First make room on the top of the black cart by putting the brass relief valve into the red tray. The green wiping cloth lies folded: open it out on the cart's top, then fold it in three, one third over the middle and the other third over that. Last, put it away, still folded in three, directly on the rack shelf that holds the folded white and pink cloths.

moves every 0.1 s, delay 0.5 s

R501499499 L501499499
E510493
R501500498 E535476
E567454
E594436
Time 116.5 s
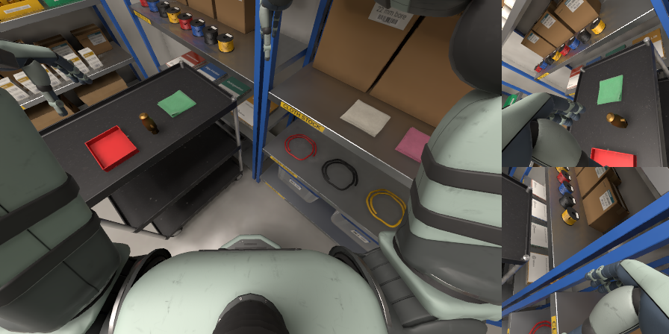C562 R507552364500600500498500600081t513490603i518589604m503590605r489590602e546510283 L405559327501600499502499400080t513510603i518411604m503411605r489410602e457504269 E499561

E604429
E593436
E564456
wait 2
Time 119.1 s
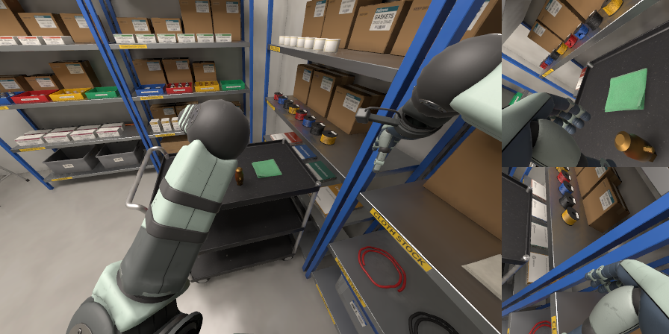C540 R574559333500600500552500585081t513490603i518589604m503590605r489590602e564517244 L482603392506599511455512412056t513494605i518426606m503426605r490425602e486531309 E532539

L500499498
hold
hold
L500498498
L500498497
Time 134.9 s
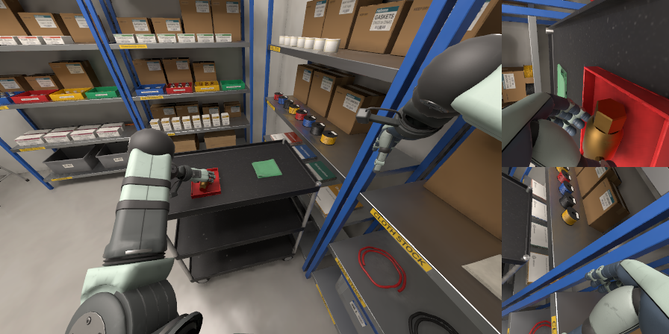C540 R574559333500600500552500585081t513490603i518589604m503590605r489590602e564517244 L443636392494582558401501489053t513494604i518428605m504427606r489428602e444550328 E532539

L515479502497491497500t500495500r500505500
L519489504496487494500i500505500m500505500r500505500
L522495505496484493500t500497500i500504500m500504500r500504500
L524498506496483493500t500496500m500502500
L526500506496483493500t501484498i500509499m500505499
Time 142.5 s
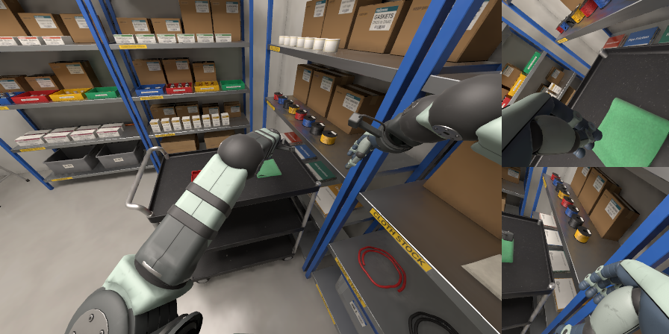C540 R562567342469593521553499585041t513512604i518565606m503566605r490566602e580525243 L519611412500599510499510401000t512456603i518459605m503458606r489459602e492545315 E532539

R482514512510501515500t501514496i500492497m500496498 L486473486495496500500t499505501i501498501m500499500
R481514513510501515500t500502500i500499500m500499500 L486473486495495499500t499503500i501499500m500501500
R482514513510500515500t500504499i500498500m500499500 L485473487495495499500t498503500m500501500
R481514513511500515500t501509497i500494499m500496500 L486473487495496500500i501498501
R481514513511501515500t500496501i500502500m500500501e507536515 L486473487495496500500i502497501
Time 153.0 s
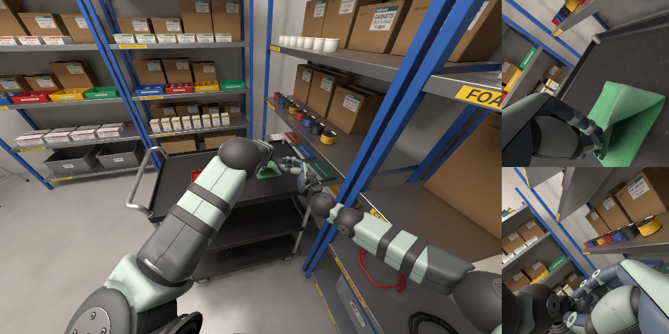C540 R526591370419500558558500581018t513524604i518554605m503554606r490555602e589577265 L513628410500599510499510401000t515466606i521457606m503463605r489462602e492550318 E532539

L510463505
L509459504501501500500
L506461501500500500500
L500464496498498500500
L494468491496496499500
L490471488495495499500
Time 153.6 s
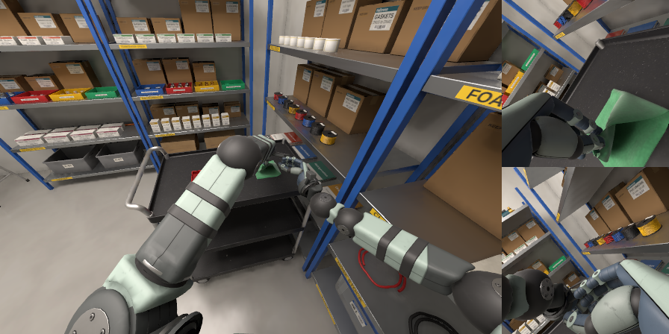C540 R526591370419500558558500581018t513524604i518554605m503554606r490555602e589577265 L516619412500599510499510401000t515466606i521457606m503463605r489462602e492547317 E532539

L487473485495495499500
L486474485495496500500
L487474484495496500500
L487474485495495499500
L487473485495495499500
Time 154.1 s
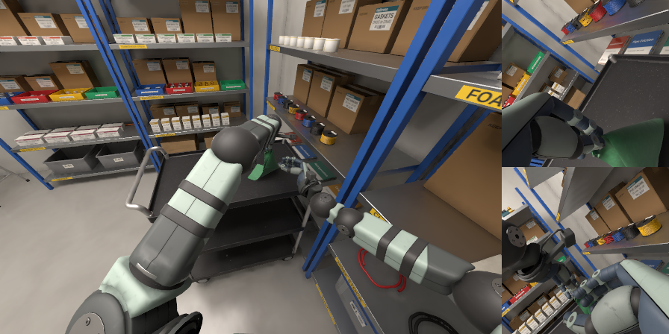C540 R526591370419500558558500581018t513524604i518554605m503554606r490555602e589577265 L517600411501600507502507400000t515466606i521457606m503463605r489462602e489540314 E532539

L486473484495496500500
L487474484495496500500
L487474485495495500500
L487473485494495500500
L487474484494495499500
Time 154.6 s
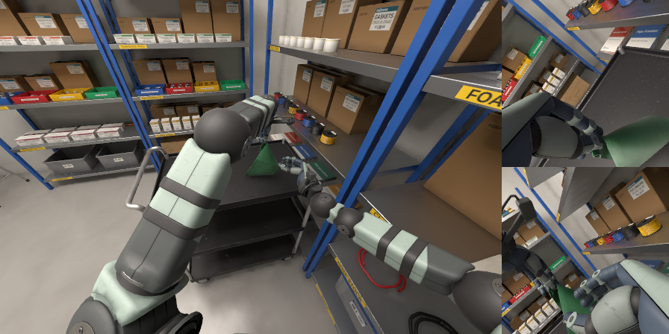C540 R526591370419500558558500581018t513524604i518554605m503554606r490555602e589577265 L510586403502600497511497401000t515466605i521457606m503463605r489462602e485530309 E532539

L487474485495496499500
L488478487496496500500
L491483489497497500500
L496490493
hold
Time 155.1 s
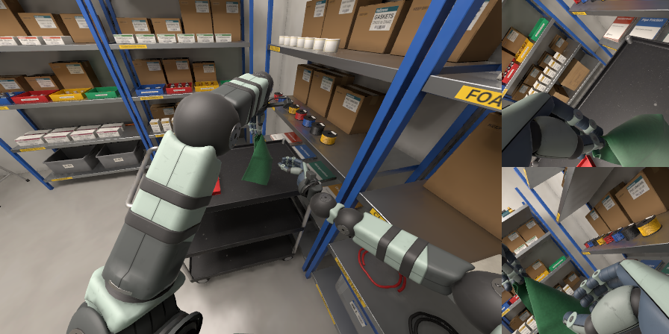C540 R526591370419500558558500581018t513524604i518554605m503554606r490555602e589577265 L503573396503599488519487403000t515466605i521457606m503463605r489462602e481524304 E532539

hold
hold
L500499498
hold
hold
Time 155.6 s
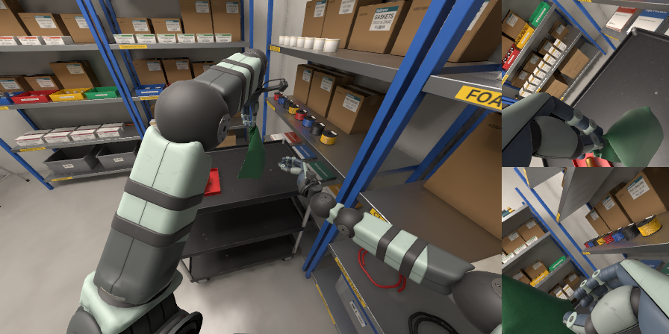C540 R526591370419500558558500581018t513524604i518554605m503554606r490555602e589577265 L499564391505598482524482405000t515466605i521457606m503463605r489462602e479521302 E532539

hold
hold
hold
hold
hold
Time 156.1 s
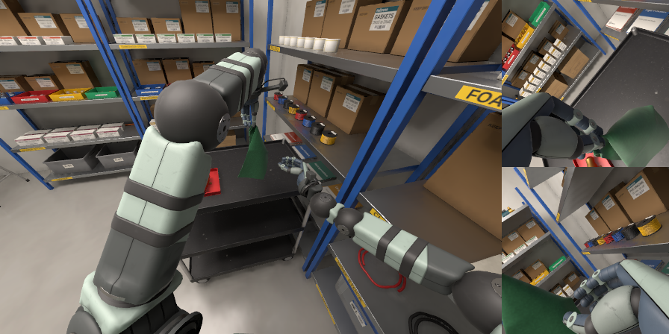C540 R526591370419500558558500581018t513524604i518554605m503554606r490555602e589577265 L499564391505598482524482405000t515466605i521457606m503463605r489462602e479521302 E532539

hold
hold
hold
hold
hold
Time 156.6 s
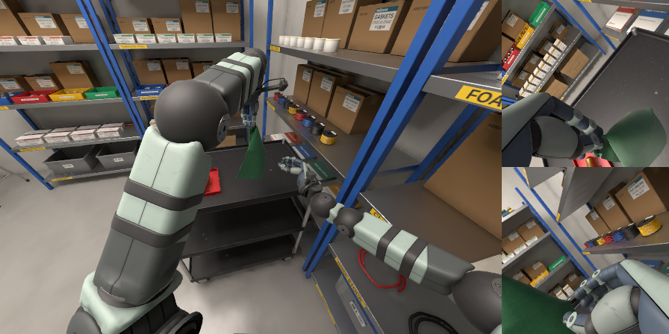C540 R526591370419500558558500581018t513524604i518554605m503554606r490555602e589577265 L499564391505598482524482405000t515466605i521457606m503463605r489462602e479521302 E532539

hold
hold
hold
hold
hold
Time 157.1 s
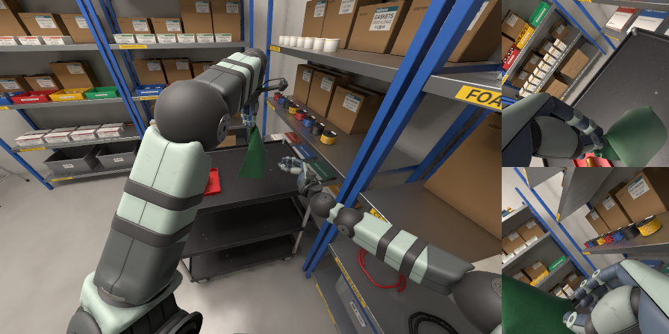C540 R526591370419500558558500581018t513524604i518554605m503554606r490555602e589577265 L499564391505598482524482405000t515466605i521457606m503463605r489462602e479521302 E532539

hold
hold
hold
hold
hold
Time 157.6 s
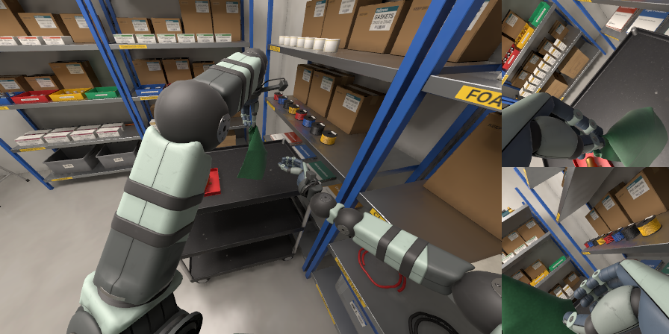C540 R526591370419500558558500581018t513524604i518554605m503554606r490555602e589577265 L499564391505598482524482405000t515466605i521457606m503463605r489462602e479521302 E532539

hold
hold
hold
hold
hold
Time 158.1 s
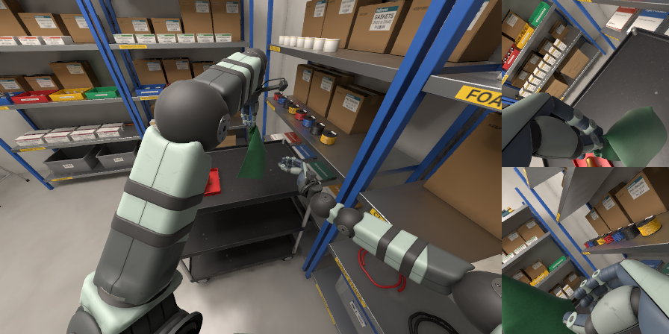C540 R526591370419500558558500581018t513524604i518554605m503554606r490555602e589577265 L499564391505598482524482405000t515466605i521457606m503463605r489462602e479521302 E532539

hold
hold
hold
hold
hold
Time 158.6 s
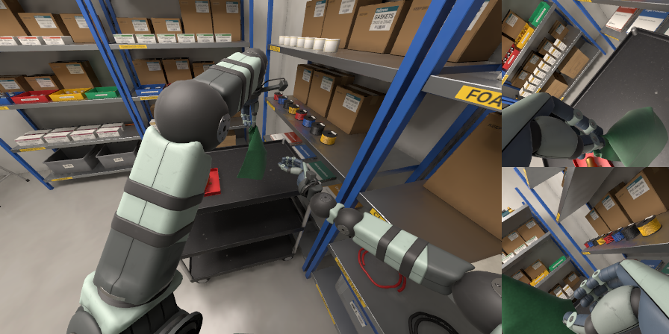C540 R526591370419500558558500581018t513524604i518554605m503554606r490555602e589577265 L499564391505598482524482405000t515466605i521457606m503463605r489462602e479521302 E532539

hold
hold
Le505507506
Le506509507
Le506511510
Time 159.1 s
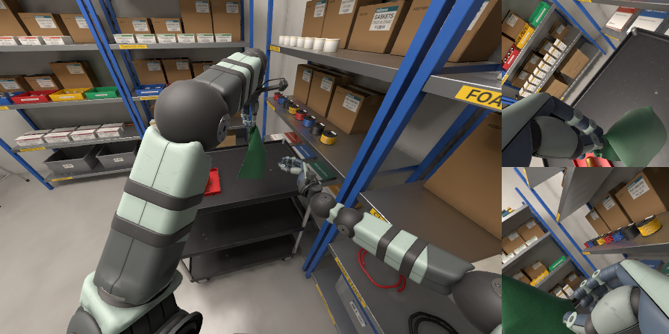C540 R526591370419500558558500581018t513524604i518554605m503554606r490555602e589577265 L499564391505598482524482405000t515466605i521457606m503463605r489462602e479521302 E532539

Le506513513
R500499498 L500499498499500500500e505515517
R495499494500502500500 L501499497499500503500e508518518
R490499489500505500500 L501501494498500506500e511516512
R486499485501506500500 L502501494499501511500e513514506
R484499482501506500500 L503499494499502515500e524510495
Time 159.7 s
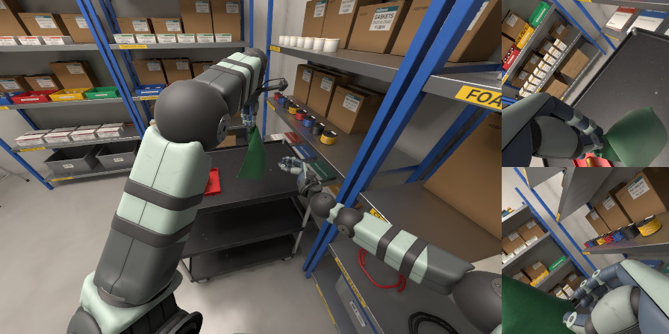C540 R526591370419500558558500581018t513524604i518554605m503554606r490555602e589577265 L499564391505598482524482405000t515466605i521457606m503463605r489462602e479521302 E532539

R484500482500506500500 L505499493499502518500e525508491
R484499483500507500500 L504500492499502519500e508520515
R484499484501507500500 L504500494499502518500e504525523
R483500485500506500500 L500504490497503523500e505529524
R482499485500506500500 L499505488497503527500e510528518
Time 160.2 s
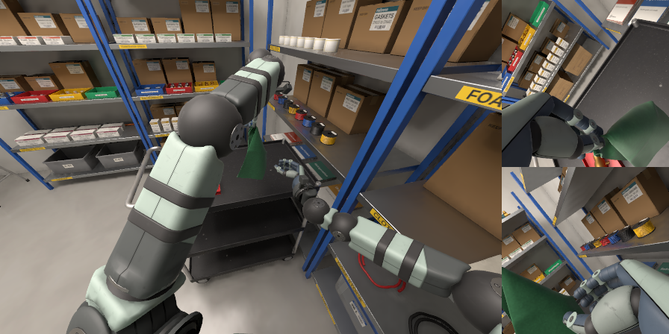C540 R521591365424500564564500576018t513524604i518554605m503554606r490555602e588577265 L500564390490598481524484404000t515466605i521457606m503463605r489462602e486527305 E532539

R484499484501507500500 L504502491499503522500e511523511
R486499483501506500500 L505500492499503518500e510519507
R487499485500505500500 L503500492498502518500e511520506
R491499491500503500500 L503501493498502518500e511519505
L504502494498503519500e510520505
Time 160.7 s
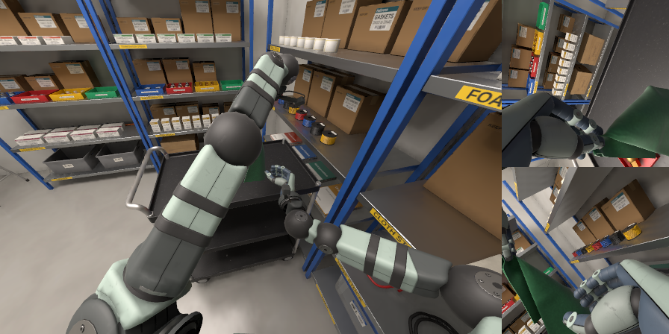C540 R513591357432500573573500568018t513524604i518554605m503554606r490555602e585577267 L501564388456587480525490404000t515466605i521457606m503463605r489462602e493536309 E532539

L503502494499503519500e509519504
R501499498 L503502493499502519500e509518502
L502501493499502518500e509516502
R500499498 L502501493499502516500e507515501
L501501494499502513500e505512501
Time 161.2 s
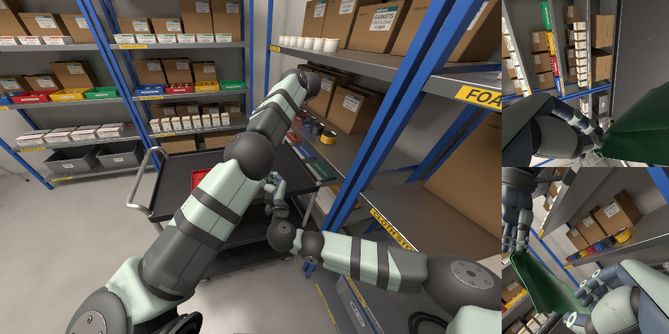C540 R508591352438500578578500562018t513524604i518554605m503554606r490555602e579576271 L502564386428567480522495403000t515465605i521457606m503463605r489462602e498545311 E532539

L500501495499501509500e503509501
L499500496500501505500e502506501
hold
hold
hold
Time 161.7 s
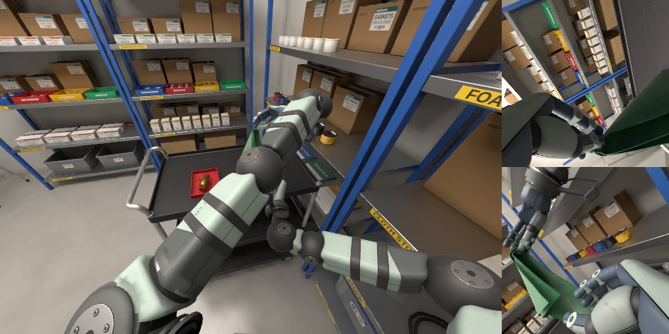C540 R508591352438500578578500562018t513524604i518554605m503554606r490555602e579576271 L503564384411541482519499402000t515465605i521456606m503463605r489462602e503552311 E532539

hold
hold
hold
L498501497
hold
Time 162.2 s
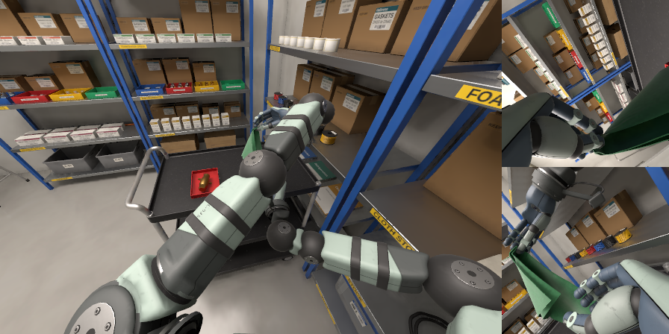C540 R508590352438500578578500562018t513524604i518554605m503554606r490555602e579576271 L503564383409537483518500402000t515465605i521456606m503463605r489462602e503552311 E532539

hold
L498499497
hold
hold
hold
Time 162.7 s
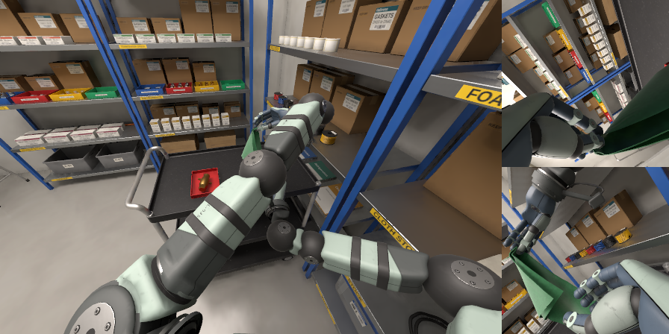C540 R508590352438500578578500562018t513524604i518554605m503554606r490555602e579576270 L503564383409537483518500402000t515465605i521456606m503463605r489462602e503552311 E532539

hold
hold
hold
hold
hold
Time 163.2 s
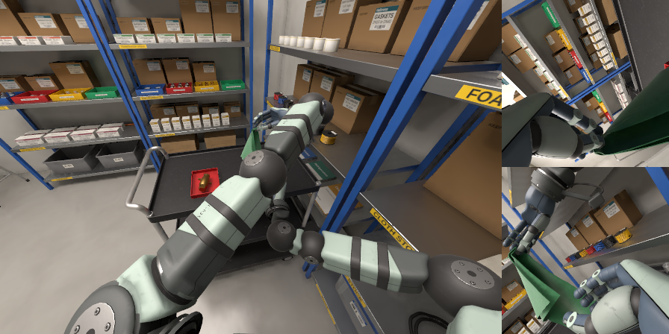C540 R508590352438500578578500562018t513524604i518554605m503554606r490555602e579576271 L503564383409537483518500402000t515465605i521456606m503463605r489462602e503552310 E532539

hold
hold
hold
hold
hold
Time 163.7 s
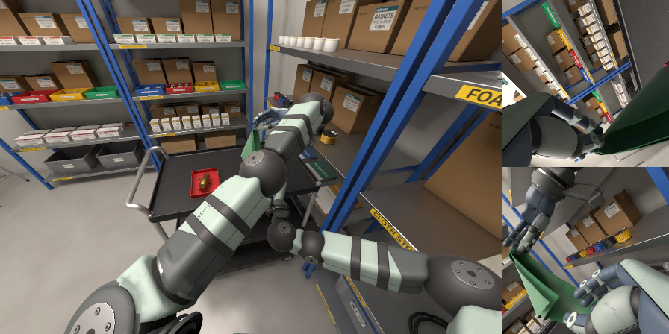C540 R508590352438500578578500562018t513524604i518554605m503554606r490555602e579576271 L503564383409537483518500402000t515465605i521456606m503463605r489462602e503552310 E532539

hold
hold
hold
hold
hold
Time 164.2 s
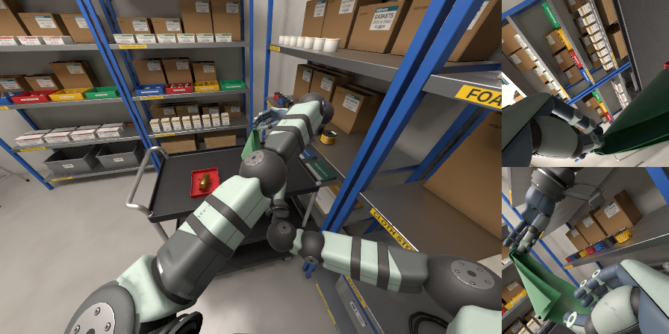C540 R508590352438500578578500562018t513524604i518554605m503554606r490555602e579576271 L503564383409537483518500402000t515465605i521456606m503463605r489462602e503552310 E532539

hold
hold
hold
hold
hold
hold
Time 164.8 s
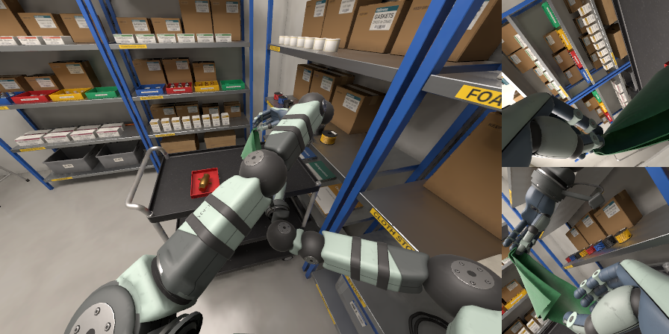C540 R508590352438500578578500562018t513524604i518554605m503554606r490555602e579576271 L503564383409537483518500402000t515465605i521456606m503463605r489462602e503552310 E532539

hold
R502500503502498502500
R505501509504496505500
R507502515506493507500
R509503519508490508500
R511503521509488510500
R510503521509488510500
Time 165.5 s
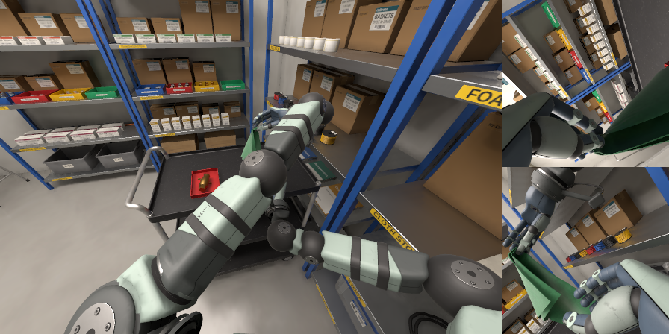C540 R508590352437500578578500563018t513524604i518554605m503554606r490555602e579576271 L503564383409537483518500402000t515465605i521456606m503463605r489462602e503552310 E532539

R508502517508490508500
R504501513507492506500
R499499511504495504500
R494497509
R491495508
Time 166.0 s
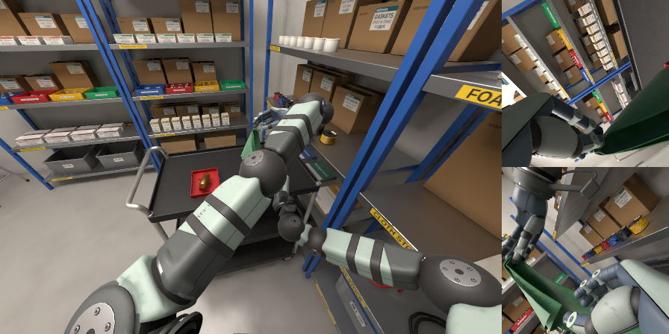C540 R512591361427480565566502575018t513524604i518554605m503554606r490555602e578580271 L503564383409537483518500402000t515465605i521456606m503463605r489462602e503552310 E532539

R490495506
R493496503
hold
hold
hold
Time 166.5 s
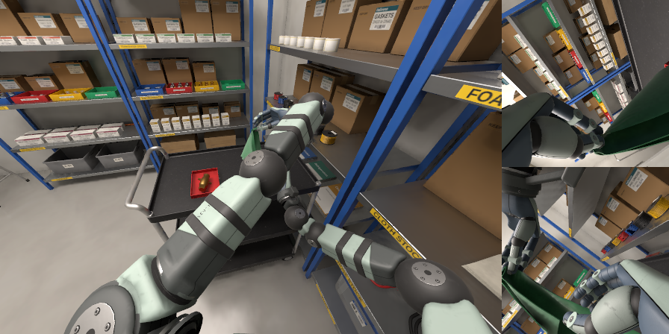C540 R512591368423469555558500581018t513524604i518554605m503554606r490555602e572585273 L503564383409537483518500402000t515465605i521456606m503463605r489462602e503552310 E532539

hold
hold
hold
hold
hold
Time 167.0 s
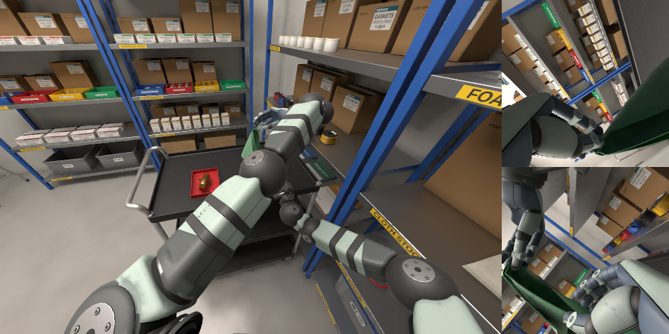C540 R509590370423469556559500581018t513524604i518554605m503554606r490555602e571584274 L503564383409537483518500402000t515465605i521456606m503463605r489462602e503552310 E532539

hold
hold
hold
hold
hold
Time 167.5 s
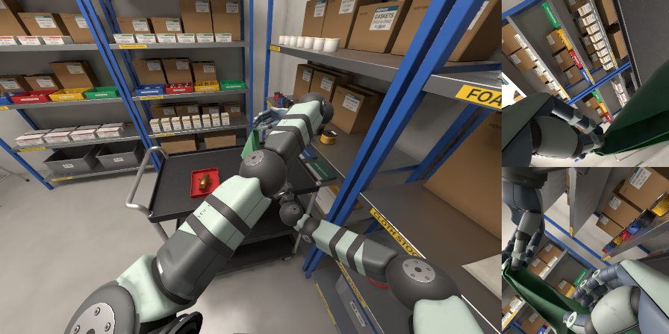C540 R509590370423469556559500581018t513524604i518554605m503554606r490555602e571584274 L503564383409537483518500402000t515465605i521456606m503463605r489462602e503552310 E532539

hold
hold
hold
Rm500499499r500499500
R500499498501500500500t500501500r500497500
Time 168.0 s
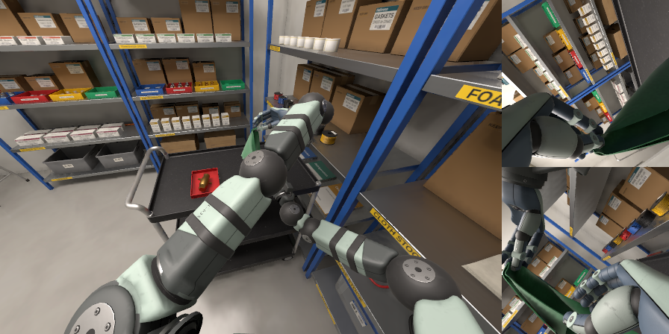C540 R509590370423469556559500581018t513524604i518554605m503554606r490555602e571584274 L503564383409537483518500402000t515465605i521456606m503463605r489462602e503552310 E532539

R499499499t500507498i500497499m500497499r500494500
R496498500t500501500i500499500m500499500r500499500
R493497500t500502500i500499500r500499500
R492496501t501511496i500494498m500498499r500498500
R492496502t500499501i500500501m500500501r500501500
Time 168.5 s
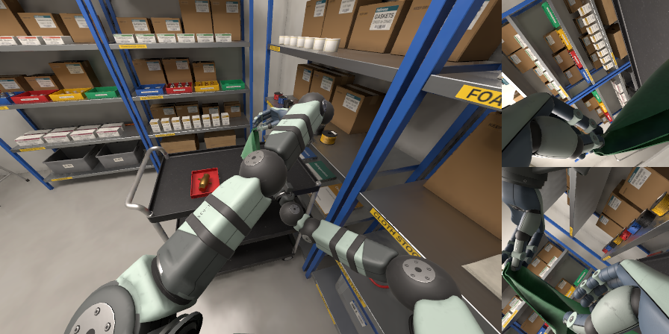C540 R509590370423469556559500581017t513524604i518554605m503553605r490554602e571585274 L503564383409537483518500402000t515465605i521456606m503463605r489462602e503552310 E532539

R493496503t500499500i500501500r500500499
R492496503t500504499i500498499m500498499r500498500
R492496502t500497501i500500501m500501500r500502500
R492496501i500501501m500501500
R493496500
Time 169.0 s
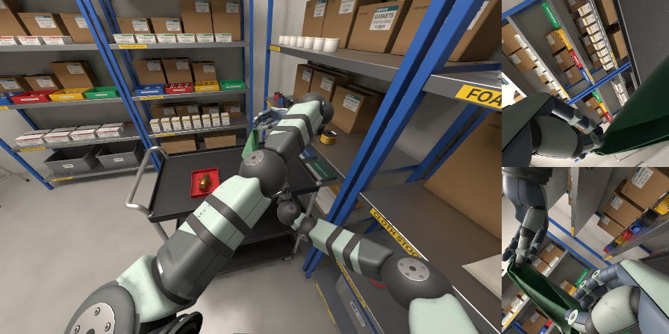C540 R507589371423469556559500581006t513532602i518550604m503551604r490550602e568585275 L503564383409537483518500402000t515465605i521456606m503463605r489462602e503552310 E532539

R495497499r500501500
hold
hold
hold
hold
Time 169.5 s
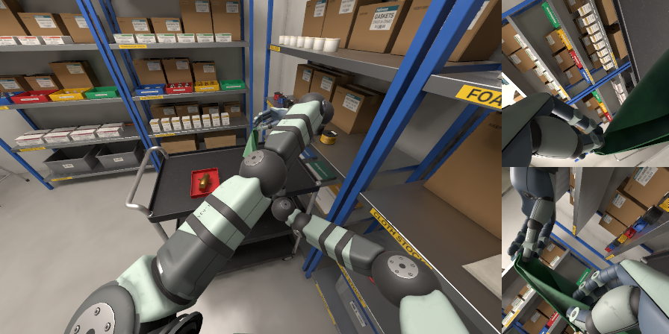C540 R502587373423469556558500581011t513528604i518551605m503552605r490552602e564584276 L503564383409537483518500402000t515465605i521456606m503463605r489462602e503552310 E532539

hold
hold
hold
Rt500502500i500498500m500498500r500498500
Rt500505500i500495500m500495500r500495500
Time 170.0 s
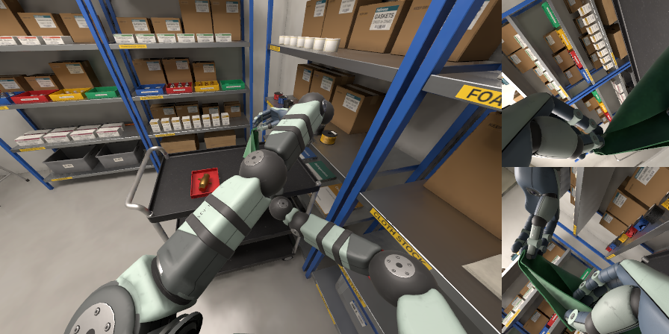C540 R502587373423469556559500581013t513527604i518552605m503552605r490553602e564584276 L503564383409537483518500402000t515465605i521456606m503463605r489462602e503552310 E532539

hold
Rt500505500i500495500m500495500r500495500
Rt500505500i500495500m500495500r500495500
Rt500505500i500495500m500495500r500495500
Rt500505500i500494499m500495500r500495500
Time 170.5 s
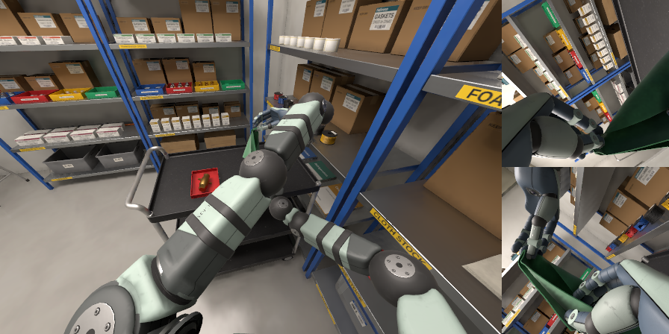C540 R502587373423469556559500581011t513528604i518551605m503551605r490552602e564584276 L503564383409537483518500402000t515465605i521456606m503463605r489462602e503552310 E532539

Rt500506500i500493498m500495500r500495500
Rt500507499i500495499m500497500r500495500
Rt501512496i499493497m500497498
Rt502522492i498487494m501493496
Rt503527489i497484493m501491496
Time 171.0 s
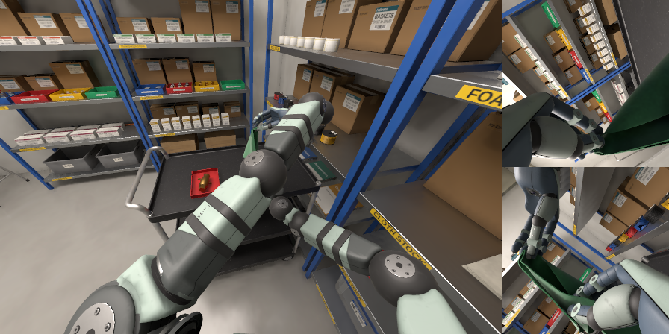C540 R502587373423469556559500581000t513534605i518545606m503543605r489544602e564584276 L503564383409537483518500402000t515465605i521456606m503463605r489462602e503552310 E532539

hold
hold
hold
hold
hold
